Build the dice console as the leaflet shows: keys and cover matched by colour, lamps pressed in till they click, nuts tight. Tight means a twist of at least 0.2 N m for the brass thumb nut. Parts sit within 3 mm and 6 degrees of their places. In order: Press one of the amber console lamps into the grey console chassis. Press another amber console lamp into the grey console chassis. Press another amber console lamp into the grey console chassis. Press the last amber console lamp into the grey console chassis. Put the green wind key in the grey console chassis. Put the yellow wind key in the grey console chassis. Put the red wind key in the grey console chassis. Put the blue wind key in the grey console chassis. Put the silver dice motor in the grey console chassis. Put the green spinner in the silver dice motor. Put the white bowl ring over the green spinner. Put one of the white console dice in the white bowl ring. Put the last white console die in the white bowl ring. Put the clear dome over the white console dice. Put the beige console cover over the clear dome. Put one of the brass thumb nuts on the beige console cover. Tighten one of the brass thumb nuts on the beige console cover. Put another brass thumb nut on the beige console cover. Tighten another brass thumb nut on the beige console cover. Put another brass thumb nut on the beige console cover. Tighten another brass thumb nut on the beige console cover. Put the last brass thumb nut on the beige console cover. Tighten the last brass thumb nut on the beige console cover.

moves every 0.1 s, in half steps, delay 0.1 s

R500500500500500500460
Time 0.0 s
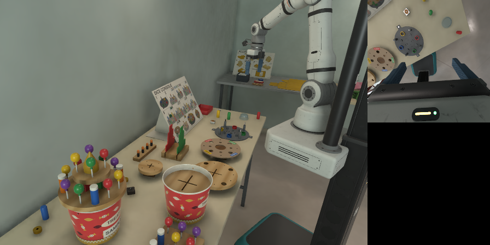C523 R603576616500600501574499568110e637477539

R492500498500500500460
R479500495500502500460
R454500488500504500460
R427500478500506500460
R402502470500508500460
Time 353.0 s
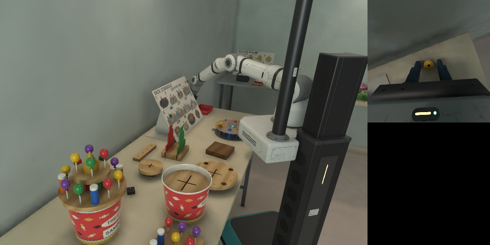C523 R511659695468591526563500578039e574562610

hold
R500498498500500500462
hold
hold
hold
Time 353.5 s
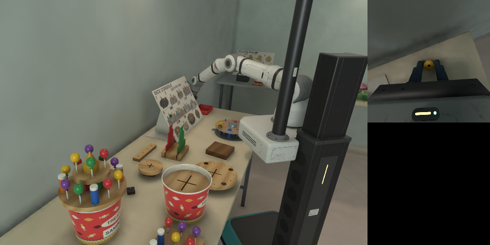C523 R510659695468591526563500578025e574563610

hold
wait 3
R502488500
R507472497
R519446490
R533430479
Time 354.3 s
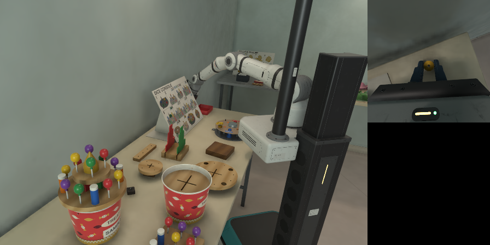C523 R511656694468591526563499578024e574560610

R551424464
R567434449
R579450440498490500500
R582466436498480498500
R578482437498462498500
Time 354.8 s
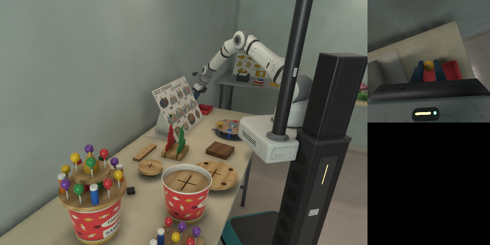C523 R527639683467591525559499580024e582532605

R569492440498446500500
R562500442498436500500
R559504446500430500500
R557510447500428500500
R555514447498426500500
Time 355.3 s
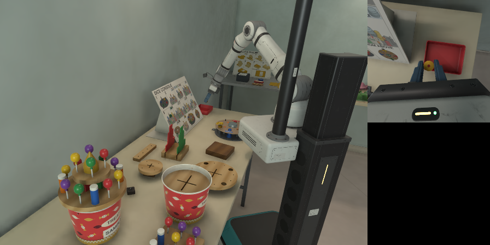C523 R545638667459591506511499599024e594520603

R555522447498426500500
R557528447498430500500
R559540448500438500500
R558552452500448500500
R546564459500466500500
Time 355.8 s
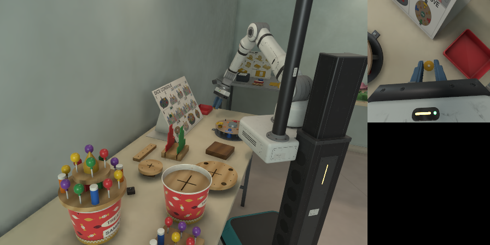C523 R560646654464591481451499587024e600521607

R533568473500484500500
R520554486
R508534494
R502516498
R500504500500500498500
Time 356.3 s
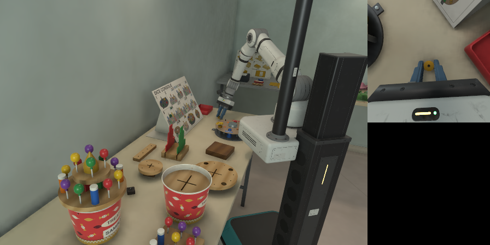C523 R566660649466591477442499581024e601529612

hold
hold
R500500500500500500514
hold
hold
hold
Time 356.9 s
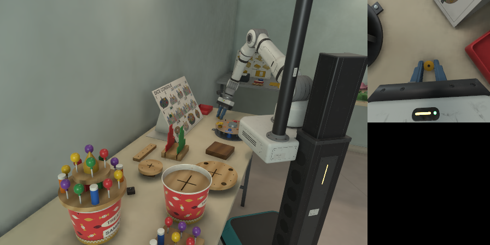C523 R566660649467591477442500581026e601530612

hold
hold
hold
R500496500502500498500
R500490500506500493500
R500480500509500488500
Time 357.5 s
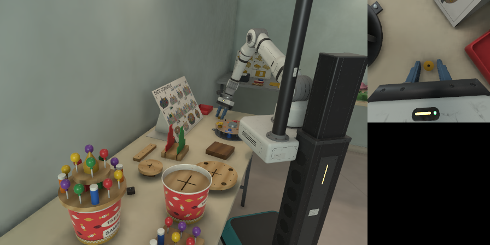C523 R566659649468592478442499581038e601529612

R502474500513500480500
R504474501518500473500
R503476503521500470500
R503480503521500472500
R503488503518500475500
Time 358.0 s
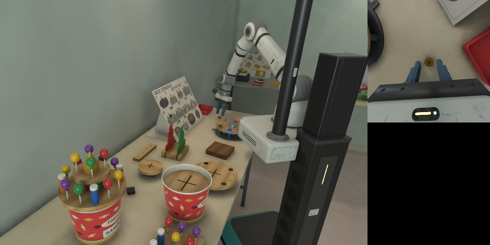C523 R567653649488599492442500581038e596521605

R502494500512500482500
R500498500508500490500
R500498502505500495500
hold
R500500500
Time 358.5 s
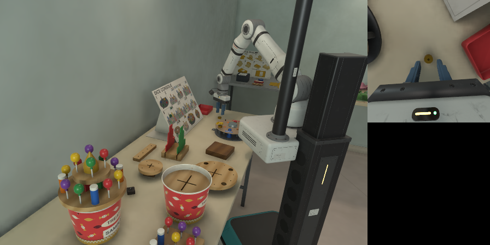C523 R567652650500600501442499581038e591518601

hold
R500502498
R500514498
R500528498498502500500
R500536500
R500532500
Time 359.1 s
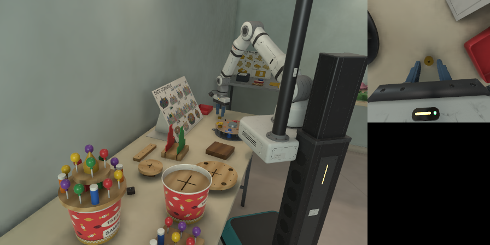C523 R567656649500600500442500582038e591520602

R502518500
R500506498
R500500500
hold
R500500500500500500462
hold
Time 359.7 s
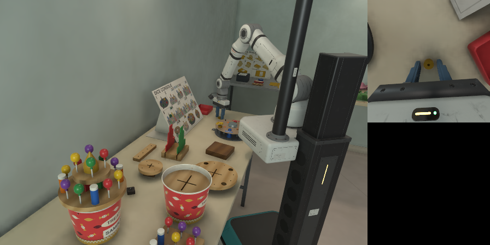C523 R567660650500600500443500582038e590523604

hold
hold
hold
hold
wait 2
R500484498
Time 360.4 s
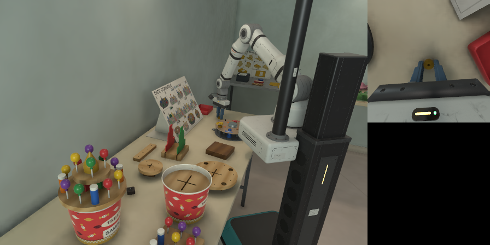C523 R567660649500600500443500582024e590523604

R501468496502496500500
R502448482502482500500
R504438466500466500500
R506440446498446500500
R507450432498432500500
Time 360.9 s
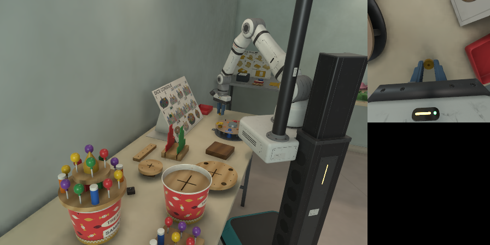C523 R567650646500600501433499574024e591515599

R507464424500424500500
R507474422500422500500
R508484420500422498500
R509490422500422498500
R508498428498428500500
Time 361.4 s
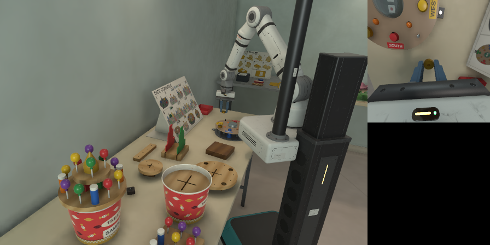C523 R569641626500600501401500515024e593502586

R506504438498438500500
R504510456498458500500
R503512476500476500500
R502510490500490500500
hold
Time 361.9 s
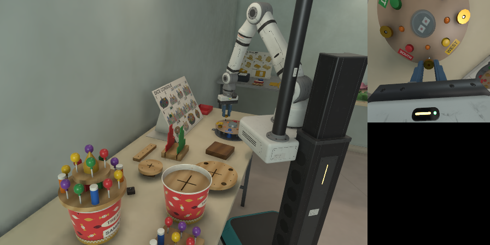C523 R570643612500600501405501468024e591499582

hold
hold
R500500502
R498502502
R496504501
R496506499
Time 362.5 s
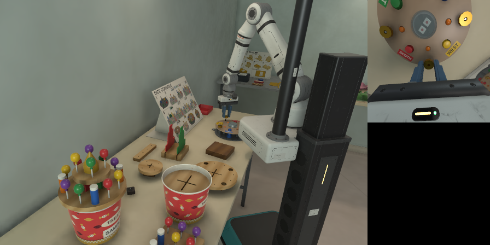C523 R570644612500600501406501467024e591499582

R498506500
R500504500
R500504500
R500508500
R500510500
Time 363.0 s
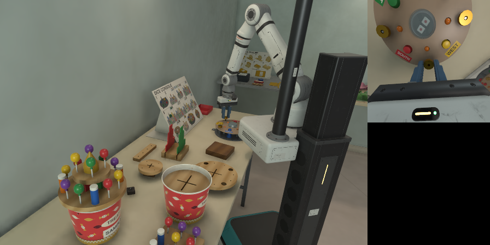C523 R570645612500600501406501467024e590501583

R500510500
R500510500
R498508500500500502500
R500500500500500500500
hold
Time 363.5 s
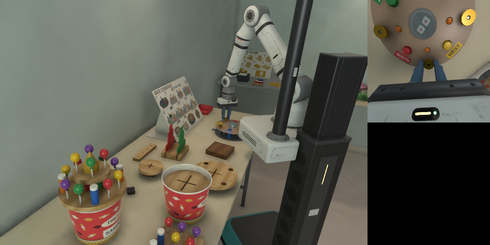C523 R570647612500600500406501467024e589502584

hold
hold
hold
hold
R498500500500548502500
R498500500500598502500
